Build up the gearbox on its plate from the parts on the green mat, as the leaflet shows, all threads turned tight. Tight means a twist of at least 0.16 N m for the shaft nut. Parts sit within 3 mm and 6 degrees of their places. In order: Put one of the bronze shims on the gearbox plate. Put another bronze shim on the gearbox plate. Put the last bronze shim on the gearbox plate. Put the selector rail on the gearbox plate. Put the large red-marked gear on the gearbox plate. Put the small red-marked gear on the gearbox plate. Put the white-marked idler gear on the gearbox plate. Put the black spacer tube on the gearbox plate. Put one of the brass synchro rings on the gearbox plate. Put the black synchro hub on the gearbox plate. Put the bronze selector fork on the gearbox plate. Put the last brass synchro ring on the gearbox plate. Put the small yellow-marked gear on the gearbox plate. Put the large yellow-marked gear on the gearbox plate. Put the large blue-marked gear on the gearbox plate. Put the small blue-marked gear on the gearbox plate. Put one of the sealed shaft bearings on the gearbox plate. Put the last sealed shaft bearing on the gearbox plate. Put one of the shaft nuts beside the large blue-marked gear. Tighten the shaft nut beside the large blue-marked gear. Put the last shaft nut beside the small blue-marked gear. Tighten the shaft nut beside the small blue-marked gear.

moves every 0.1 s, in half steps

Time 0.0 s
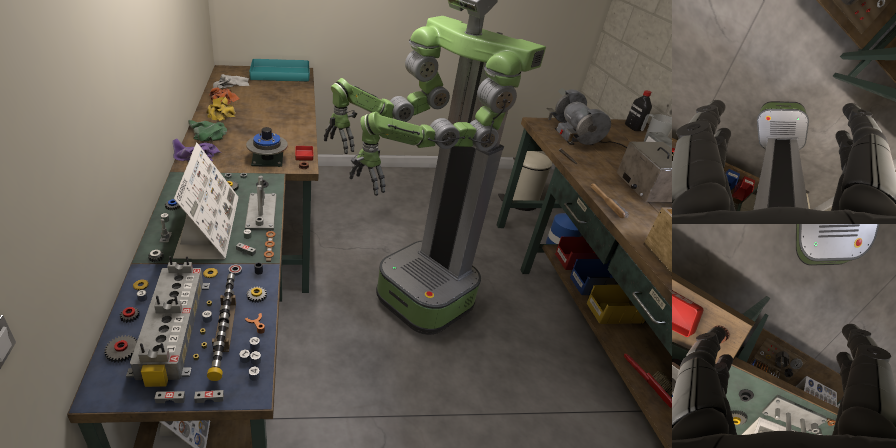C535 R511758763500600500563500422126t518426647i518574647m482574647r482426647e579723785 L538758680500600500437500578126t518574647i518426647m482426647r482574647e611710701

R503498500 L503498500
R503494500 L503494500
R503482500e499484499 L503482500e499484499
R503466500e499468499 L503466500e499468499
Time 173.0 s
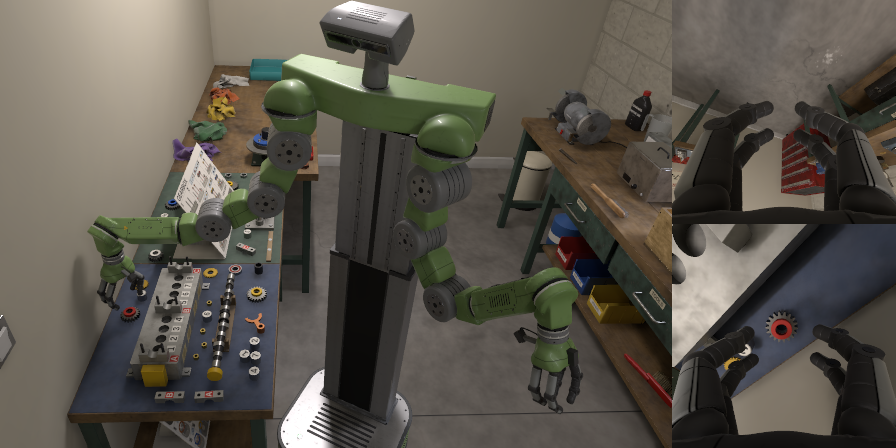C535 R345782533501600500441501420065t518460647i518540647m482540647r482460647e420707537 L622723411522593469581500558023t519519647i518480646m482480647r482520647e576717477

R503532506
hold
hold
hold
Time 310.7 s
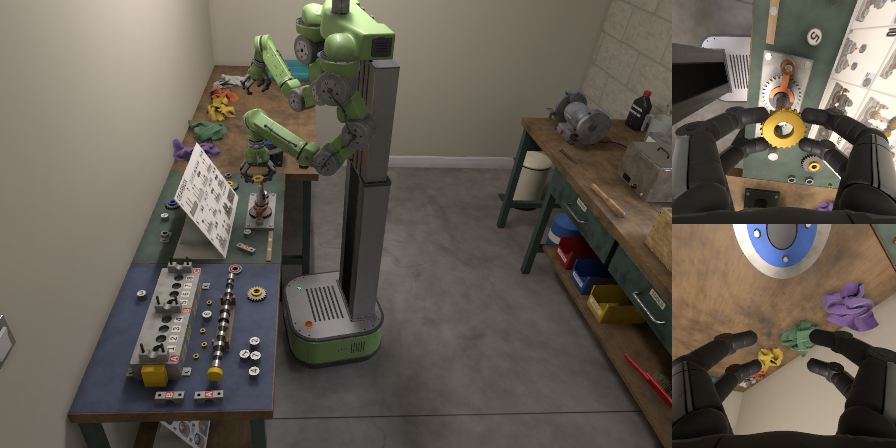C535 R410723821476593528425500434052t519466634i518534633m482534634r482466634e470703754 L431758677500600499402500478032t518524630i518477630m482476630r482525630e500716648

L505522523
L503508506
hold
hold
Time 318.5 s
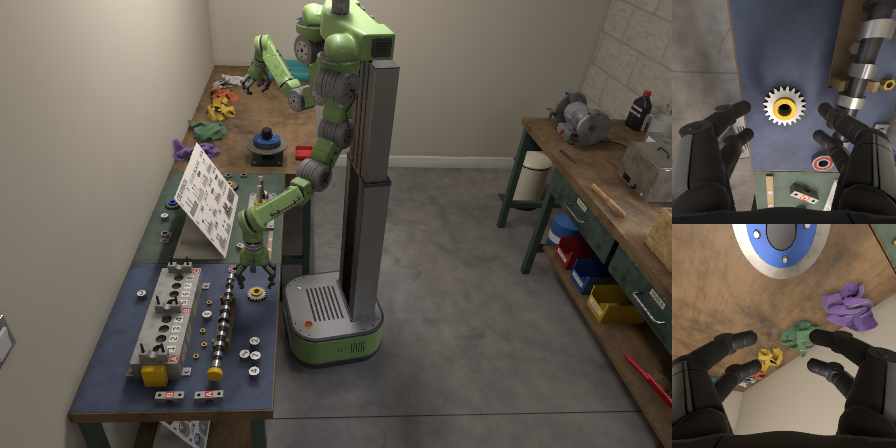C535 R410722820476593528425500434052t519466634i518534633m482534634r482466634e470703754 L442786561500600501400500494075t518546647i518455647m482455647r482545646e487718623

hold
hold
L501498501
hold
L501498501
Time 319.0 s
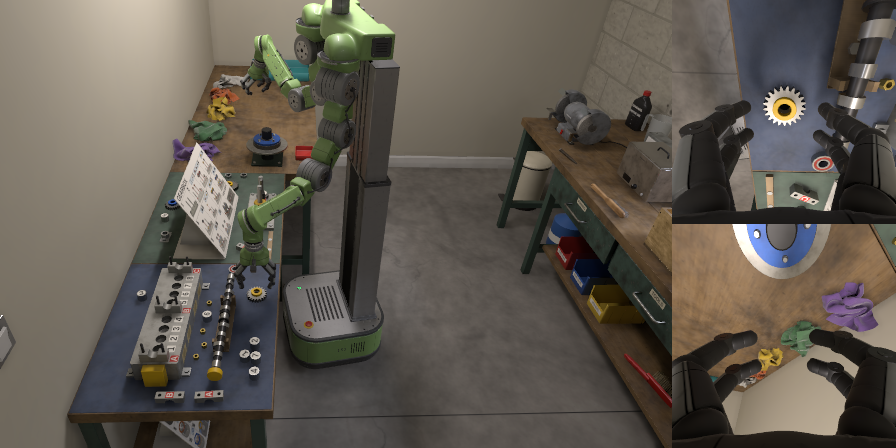C535 R410723821476593528425500434052t519466634i518534633m482534634r482466634e470703754 L442786562500600500400500494075t518546647i518455647m482455647r482545646e488718624

hold
hold
L500518503
L500536503
L501548504
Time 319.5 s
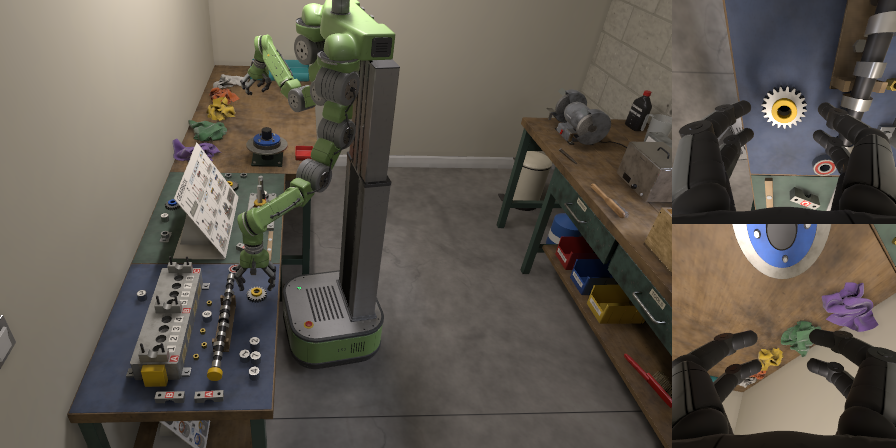C535 R410723821476593528425500434052t519466634i518534633m482534634r482466634e470703754 L442790562500600501400500494075t518546647i518455647m482455647r482545646e487719624

L500550503
L501542501
L503528500
L503514500
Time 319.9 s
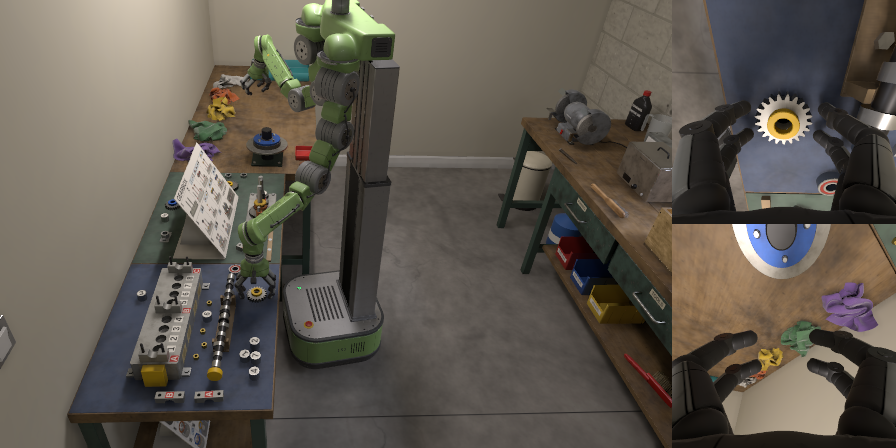C535 R410723820476593528425500434052t519466634i518534633m482534634r482466634e470703754 L442799562500600501400500494075t518546647i518455647m482455647r482545646e487720623

hold
hold
Lt500498500i500503500m500503500r500497500
Lt500492500i500508500m500508500r500491500
L501500501t500489500i500512500m500512500r500488500
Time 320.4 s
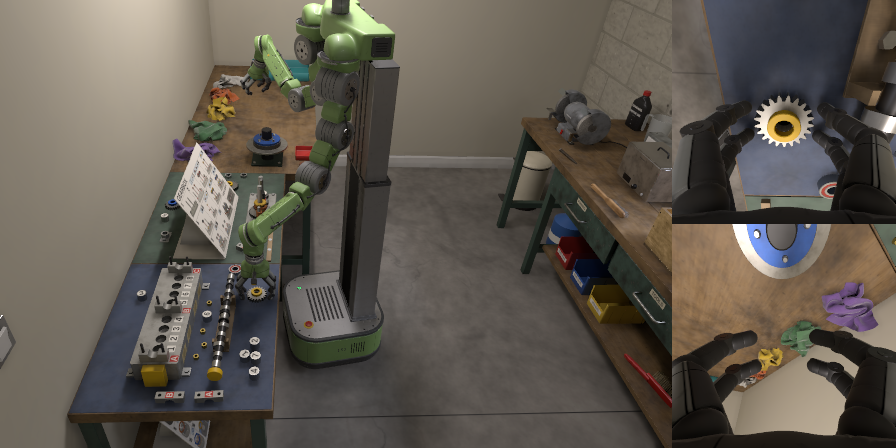C535 R410723821476593528425500434052t519466634i518534633m482534634r482466634e470703754 L442800562500600501400500494070t518543647i518457647m482457647r482542646e487720623

Lt500488500i500512500m500512500r500488500
Lt500488500i500512500m500512500r500488500
Lt500496499i500506499m500506499r500495499
Lt500486496i500521495m500519495r500481495
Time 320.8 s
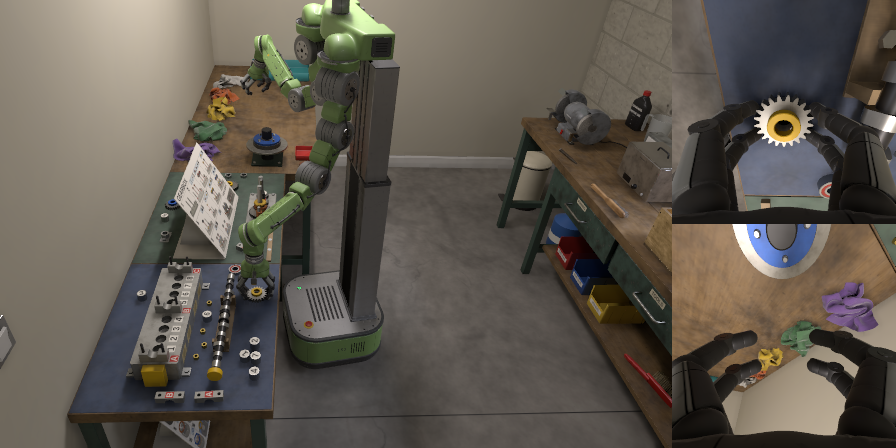C535 R410723821476593528425500434052t519466634i518534633m482534634r482466634e470703754 L442800562500600500400500494056t518535648i518464647m482465647r482534647e487720623

Lt500477493i500534489m500533489r500468489
Lt500473491i500539486m500535487r500464487
L500494500t500474492m500534488r500466488
L500490500
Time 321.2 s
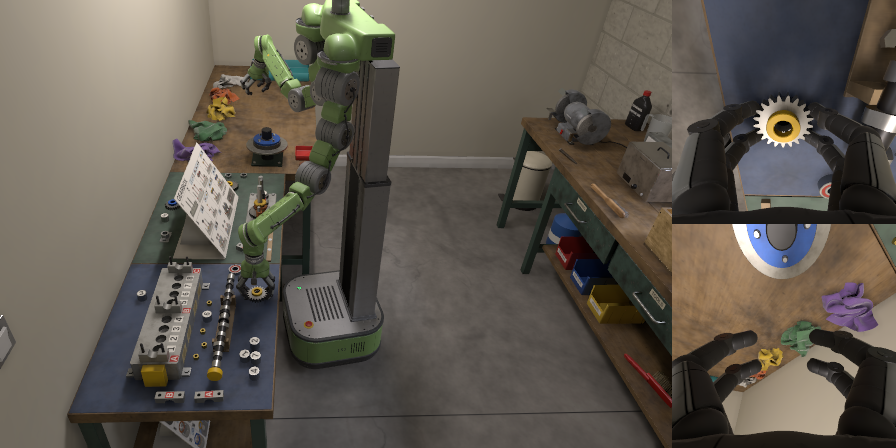C535 R410723820476593528425500434052t519466634i518534633m482534634r482466634e470703754 L442800563500600501400500494053t518534646i518465646m482468646r482532646e487720623

L501484499
L503482500
L501486501
L501492501
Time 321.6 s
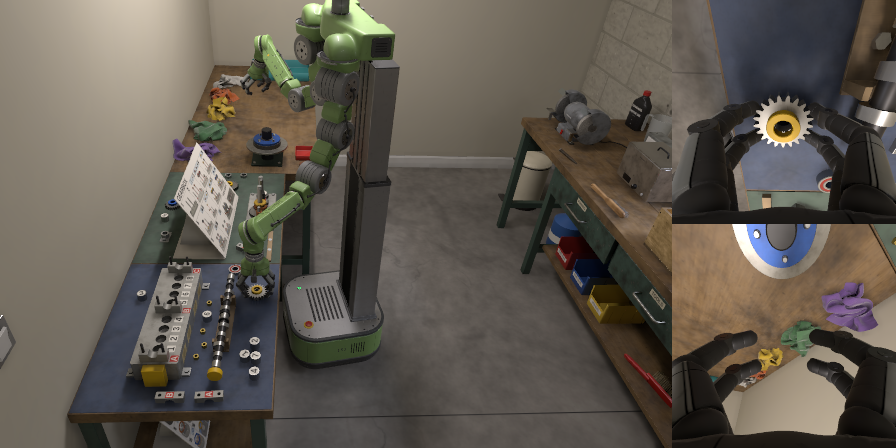C535 R410723821476593528425500434052t519466634i518534633m482534634r482466634e470703754 L442797562500600500400500494052t519534646i518465646m482468646r482531646e487720623

L500494500
Li500536487
hold
L501500501t499481495i500529491m500521493r500478493
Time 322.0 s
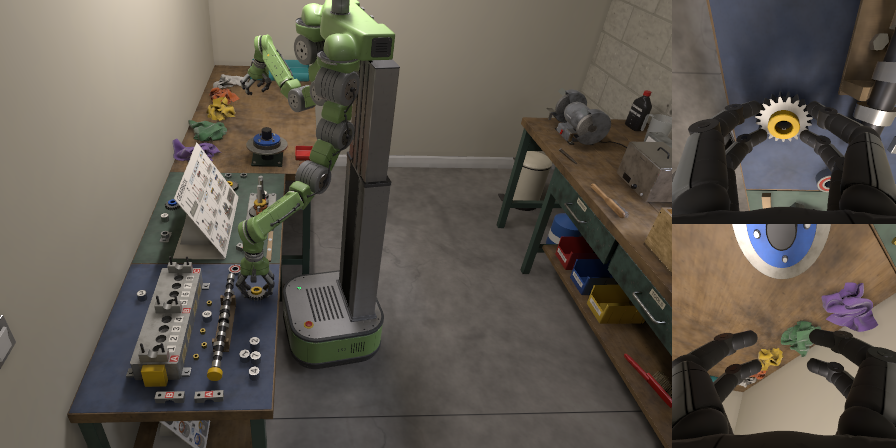C535 R410723820476593528425500434052t519466634i518534633m482534634r482466634e470703754 L442797562500600500400500494051t520533646i518466646m482472646r482528645e487720623

L501504501t500494499i500510498m500507498r500492498
L503510503t500501500i500499500m500499500r500501500
L503514503t500501500i500499500m500498500
L504516504t499502500i500499500m500497500r500502500
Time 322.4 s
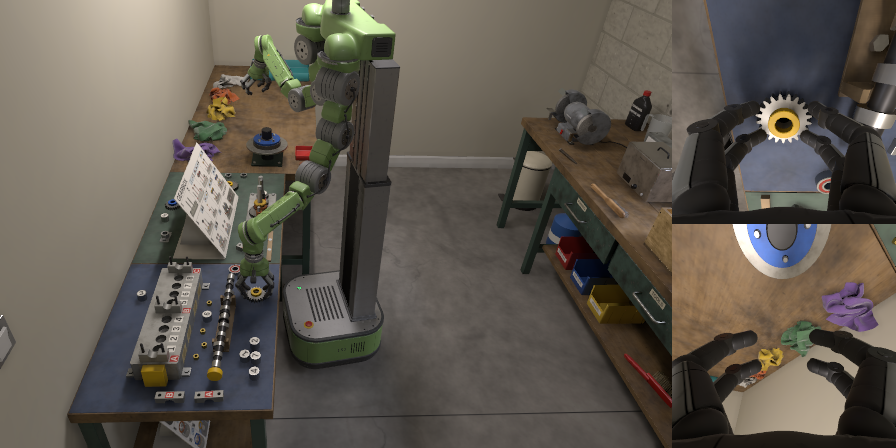C535 R410723821476593528425500434052t519466634i518534633m482534634r482466634e470703754 L442798562499600500400499494053t520534646i518465646m482471645r482528645e486720622

L506518503t500503500i500497500m500497501r500504501
L506518503t499507500i500494500m500491501r500509501
L506518503t499509500i500491500m500485502r500515502
Lt499506500i500495500m500482502r500517502
